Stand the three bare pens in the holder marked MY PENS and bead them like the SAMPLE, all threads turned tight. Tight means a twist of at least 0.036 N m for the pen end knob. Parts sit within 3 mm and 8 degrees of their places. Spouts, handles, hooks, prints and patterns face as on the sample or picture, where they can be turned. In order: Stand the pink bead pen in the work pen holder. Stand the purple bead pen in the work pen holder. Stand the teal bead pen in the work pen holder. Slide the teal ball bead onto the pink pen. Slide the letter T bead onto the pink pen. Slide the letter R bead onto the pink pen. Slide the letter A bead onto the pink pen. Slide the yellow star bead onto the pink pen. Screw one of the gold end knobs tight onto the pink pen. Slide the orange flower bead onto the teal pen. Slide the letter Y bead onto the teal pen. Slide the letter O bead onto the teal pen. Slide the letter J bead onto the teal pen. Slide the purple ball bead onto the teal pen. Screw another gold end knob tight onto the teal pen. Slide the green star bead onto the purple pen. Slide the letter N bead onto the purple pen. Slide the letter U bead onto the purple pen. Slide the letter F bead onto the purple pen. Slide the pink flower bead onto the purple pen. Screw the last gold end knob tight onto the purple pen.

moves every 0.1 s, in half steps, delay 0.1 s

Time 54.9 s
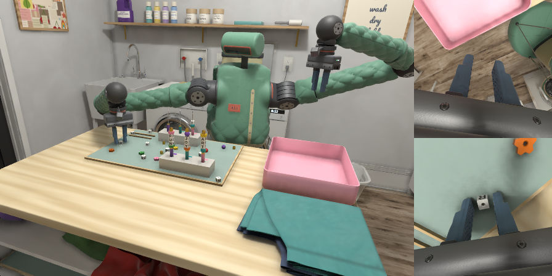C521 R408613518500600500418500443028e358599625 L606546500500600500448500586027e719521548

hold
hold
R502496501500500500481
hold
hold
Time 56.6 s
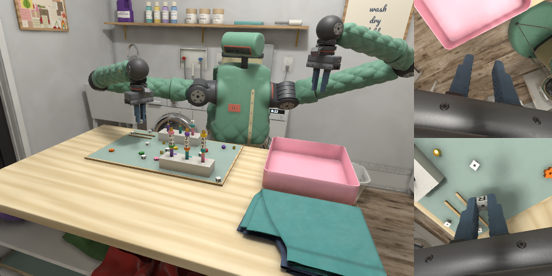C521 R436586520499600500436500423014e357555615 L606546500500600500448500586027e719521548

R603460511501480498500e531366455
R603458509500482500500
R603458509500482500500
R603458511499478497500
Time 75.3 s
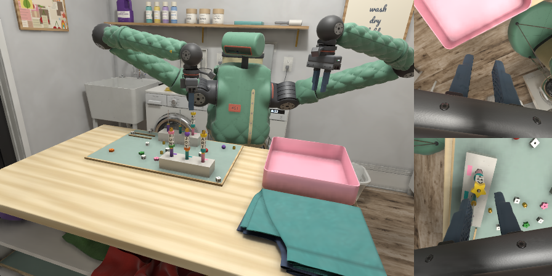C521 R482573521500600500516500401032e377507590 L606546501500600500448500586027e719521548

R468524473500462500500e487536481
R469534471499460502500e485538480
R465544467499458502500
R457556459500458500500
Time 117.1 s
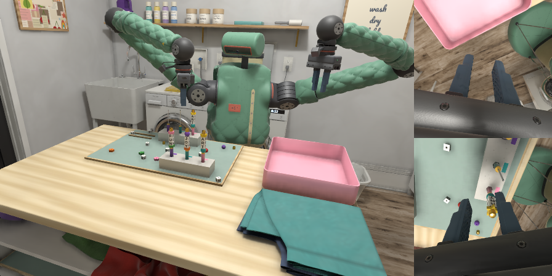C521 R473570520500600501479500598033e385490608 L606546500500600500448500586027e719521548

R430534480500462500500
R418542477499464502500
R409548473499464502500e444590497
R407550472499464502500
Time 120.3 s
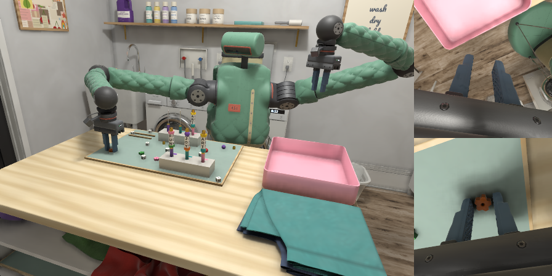C521 R405614498500600501407500538021e357555615 L606546500500600500448500586027e719521548

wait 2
R500492504
R500478504498496499500
R503460503498492499500
R508438506500480500500
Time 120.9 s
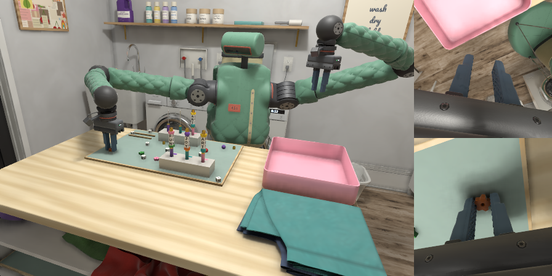C521 R404611498500600500407500536021e357555615 L606546500500600500448500586027e719521548

R516420509502470501500
R532410517500462500500
R545414522500462500500e510452493
R548434524500466500500e509456495
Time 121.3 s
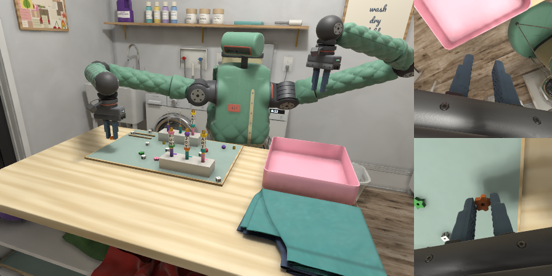C521 R409596500500600500401500515021e358547615 L606546500500600500448500586027e719521548

R545454522500468500500e510458491
R543468521500466500500e509466491
R543472521500464500500
R549474522500462500500
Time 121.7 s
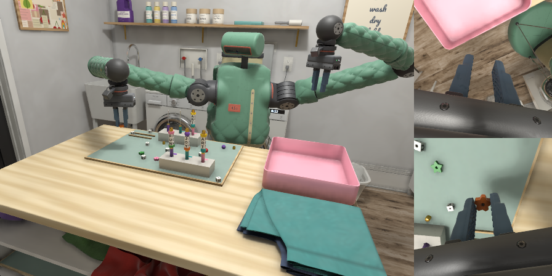C521 R418587504500600500400500491021e359542615 L606546500500600500448500586027e719521548

R558476526500460500500
R569476531500460500500
R576478536500462500500
R583476539501460498500
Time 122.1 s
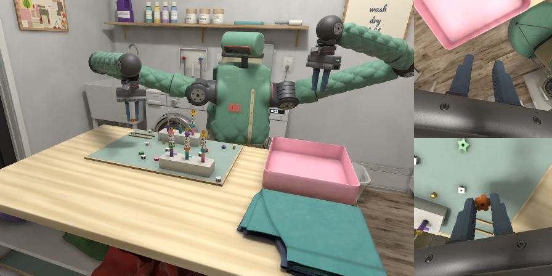C521 R430583509499600500407499464021e361535614 L606546500500600500448500586027e719521548

R584476538501460498500
R584476538501460498500e521446477
R584478538500462500500e523446473
R584478538500460500500
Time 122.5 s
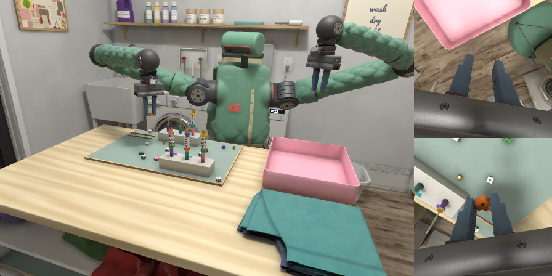C521 R447578516500600500421500439021e365525611 L606546500500600500448500586027e719521548

R584476538500460500500
R584478538501462498500
R584478538501462498500
R577478534501464498500
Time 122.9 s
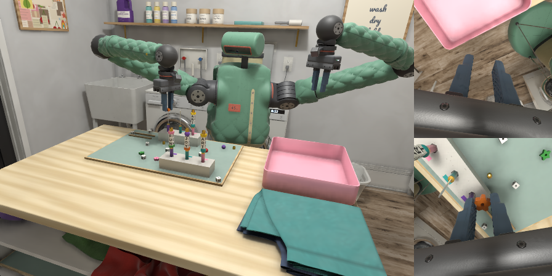C521 R464575524500600500441500420021e371512606 L606546500500600500448500586027e719521548

R564482529501470498500
R540488518500482500500
R516494509500492500500
hold
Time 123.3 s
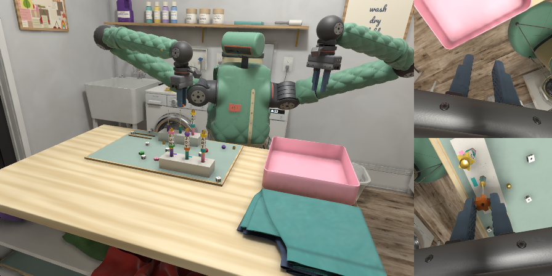C521 R475572528499600500456500410021e375505604 L606546500500600500448500586027e719521548

R497498501
hold
hold
hold
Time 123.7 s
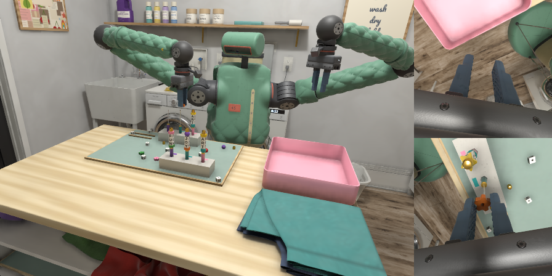C521 R475572528500600500456500410021e375506604 L606546500500600500448500586027e719521548

R502498501
hold
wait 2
R490508507
R483520510e480532500
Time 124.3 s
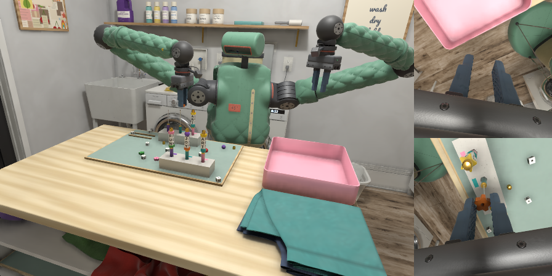C521 R474573528500600500456500410021e374506604 L606546500500600500448500586027e719521548

R484524511
R493522506
R498530504
R501544503
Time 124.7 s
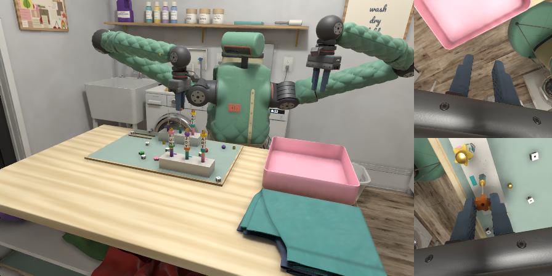C521 R472578529500600500456500410021e372511604 L606546500500600500448500586027e719521548

R502560501
R502568501
R499560502
R500538500
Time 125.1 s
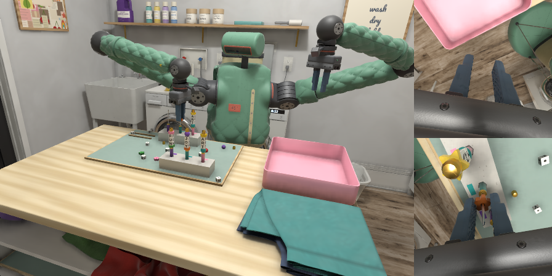C521 R472591529500600501456500410021e371514600 L606546500500600500448500586027e719521548

R500516500
hold
hold
hold
hold
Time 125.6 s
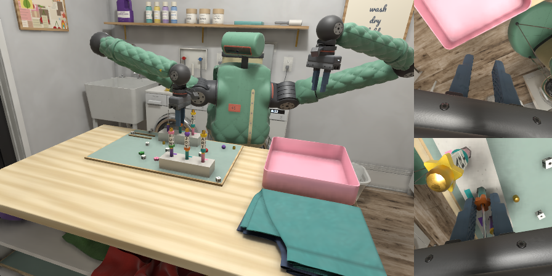C521 R472594529500600500456500410021e371514599 L606546500500600500448500586027e719521548

R499498502500500500510
R501498503500500500509
R501498503
hold
R501494503
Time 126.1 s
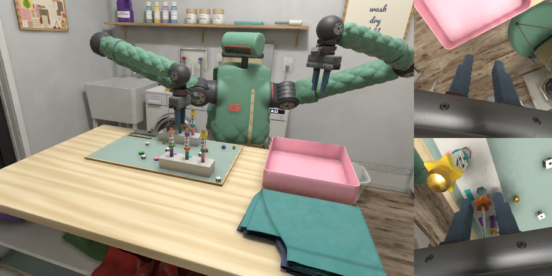C521 R472594529500600500456500410030e371514599 L606546500500600500448500586027e719521548

R500476504498498499500e500502500
R500454504498496499500e499498508
R498424504500492500500e502490514
R493402501500488500500
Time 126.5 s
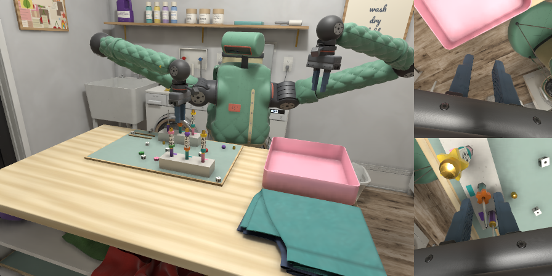C521 R472586529500600500459500409030e370514602 L606546500500600500448500586027e719521548

R479394493500486500500
R460404487500484500500
R432438476500482500500
R412476467500482500500
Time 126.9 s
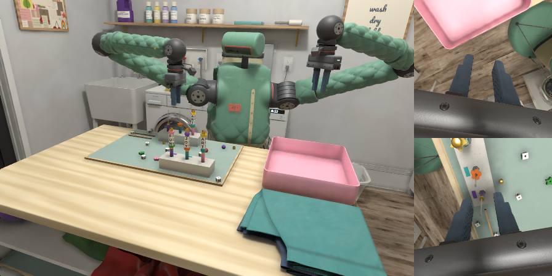C521 R464567526501600500469500405030e368517609 L606546500500600500448500586027e719521548

R404518466502482501500e464584506
R407544467501484503500
R421570471499486502500
R435584478499486502500
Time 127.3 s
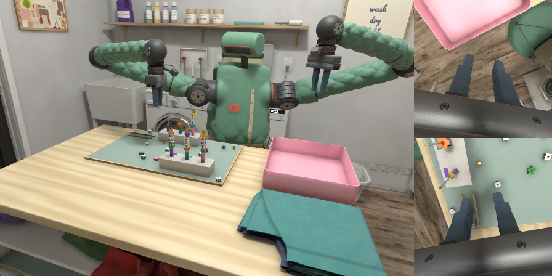C521 R446575519501600500481500402030e361536611 L606546500500600500448500586027e719521548

R455596484499486502500
R470602489499486502500
R483604494499486502500
R492602499500488500500
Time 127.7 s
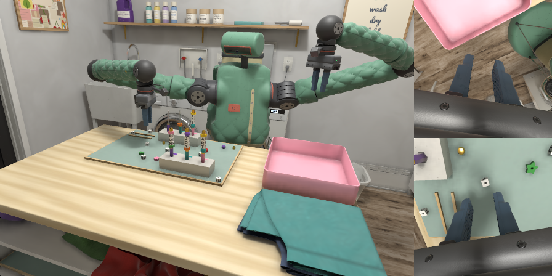C521 R438596516500600500490500400030e357551612 L606546500500600500448500586027e719521548

R497580501498490499500e495536496
R501552503e498520495
R501526503499498502500e499506493
Re501490492
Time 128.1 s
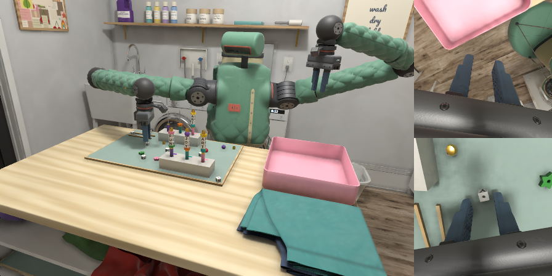C521 R437609516501600500495500400030e356558613 L606546500500600500448500586027e719521548

hold
hold
hold
hold
R502506501500494500500
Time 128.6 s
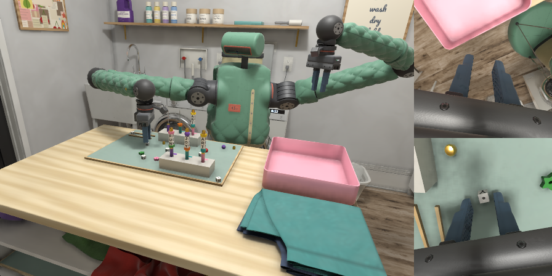C521 R437609516500600500495500400030e356558612 L606546500500600500448500586027e719521548

R503516499500490500500
R503520499
R502518501
R503510503
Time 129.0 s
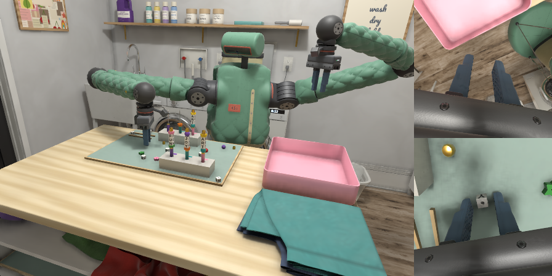C521 R438613515500600500500500400030e356558612 L606546500500600500448500586027e719521548

hold
hold
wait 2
R501498503500500500479
hold
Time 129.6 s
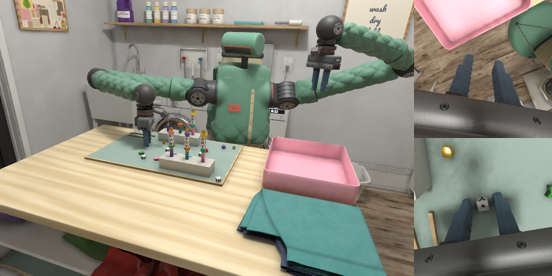C521 R438613516500600500499500400030e356558612 L606546500500600500448500586027e719521548

hold
hold
R502494501
R502480501
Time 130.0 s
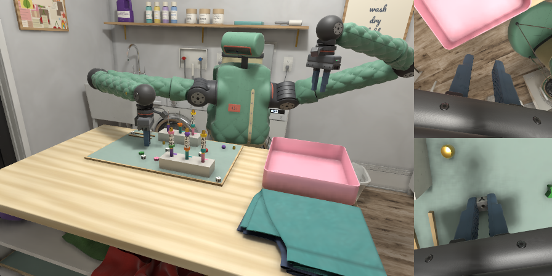C521 R438613516500600500499500400014e356558612 L606546500500600500448500586027e719521548

R503460503500502500500
R512434508500506500500
R524416511500510500500
R541408516500514500500
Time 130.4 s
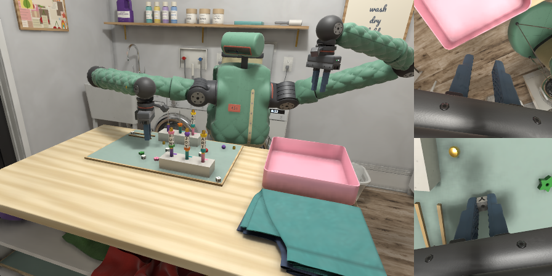C521 R440602516500600500496500400014e357553612 L606546500500600500448500586027e719521548

R555410520500516500500
R564418524500516500500e523406477
R569420527500518500500e528404475
R573430528500518500500
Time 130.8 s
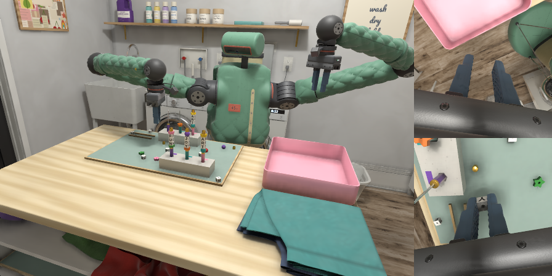C521 R452585521500600500484500401014e361535608 L606546500500600500448500586027e719521548

R577434528500518500500
R579438529501518498500
R575444527501518498500
R559466524501514498500
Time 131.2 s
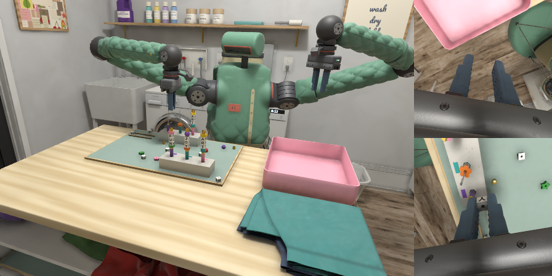C521 R467573526500600500471500404014e369515606 L606546500500600500448500586027e719521548

R541488516
R520500509
R506500505498502499500
hold
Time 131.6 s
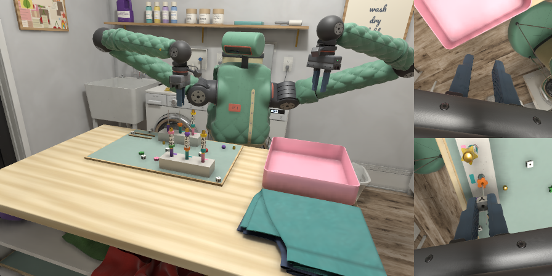C521 R473572528500600500468500405014e373509604 L606546500500600500448500586027e719521548

R499498502500500500500
hold
hold
R497510503
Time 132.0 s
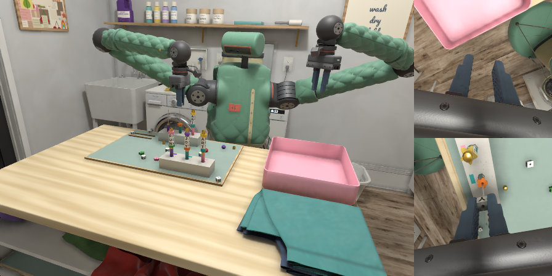C521 R473572528500600500468500405014e373509604 L606546500500600500448500586027e719521548

R494520504e491518490
R496522505
R498520504
R500526504
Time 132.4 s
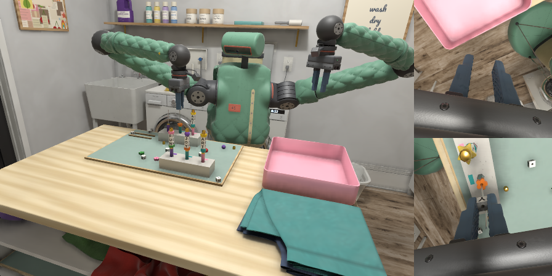C521 R472576528500600500468500405014e371512604 L606546500500600500448500586027e719521548

R502538505
R503554508
R503560508
R502550505
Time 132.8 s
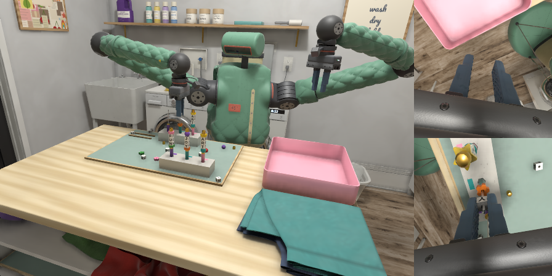C521 R472587529500600500468500405014e370515601 L606546500500600500448500586027e719521548

R501534503
R501516503
hold
hold
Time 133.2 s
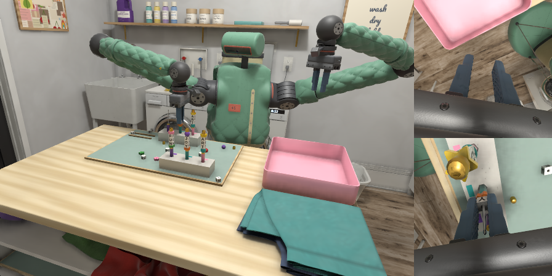C521 R472592529500600500468500405014e370516600 L606546500500600500448500586027e719521548

hold
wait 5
R501498503500500500511
hold
hold
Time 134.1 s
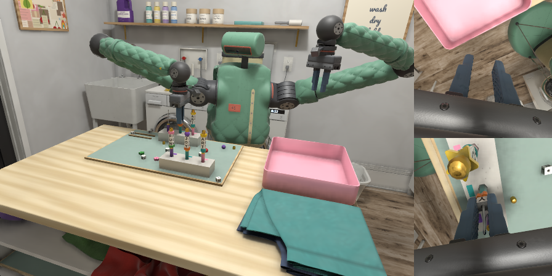C521 R472592529500600500468500405025e370516600 L606546500500600500448500586027e719521548

hold
R501488503500498500500
R500472504500496500500
R501444503500488500500e502492505
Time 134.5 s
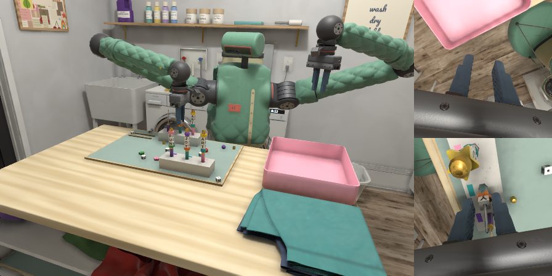C521 R472590529500600500469500405025e370515601 L606546500500600500448500586027e719521548

R504416500498478499500e508484508
R509400491500470500500e515468500
R516402479500466500500e530450487
R527420464500464500500e537444466
